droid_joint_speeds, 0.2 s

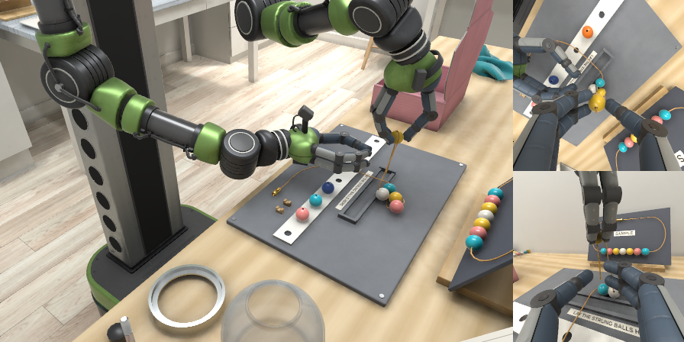R joints -20 -3 79 105 -43 -21, 587 38 83, 94 35 0, 35 -94 0, 14, tips 0 -16 145, 12 15 146, -12 16 147. L joints -22 28 84 -33 -88 -129, 641 57 138, 0 0 -100, 82 57 0, 16, tips 0 17 145, 12 -17 147, -12 -16 147. Torso joints 648. Base. Camera 824 -615 523, -49 65 -59, 80 60 0

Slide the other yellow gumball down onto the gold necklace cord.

[0.01, 0.01, 0.00, -0.02, 0.00, 0.02, 0.89, 0.000, 0.000, 0.000, 0.000, 0.000, 0.000, 0.000, 0.000, 0.000, 0.00, 0.00, 0.00, 0.00, 0.00, 0.00, 0.99, 0.000, 0.000, 0.000, 0.000, 0.000, 0.000, 0.000, 0.000, 0.000, 0.000, 0.000, 0.000, 0.00]
